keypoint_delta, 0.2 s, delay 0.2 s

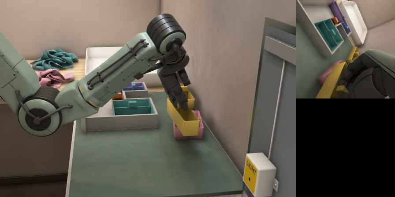R 98 368 908, 42 90 7, -18 1 98, 8, tips 19 41 148, 31 68 149, 9 68 149, -13 50 69. Base. Camera 528, 0 37 93, 100 -1 0

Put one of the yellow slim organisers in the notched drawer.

R421501566498501509501500493t502522492i497488495m499489495r500501498 B500500500
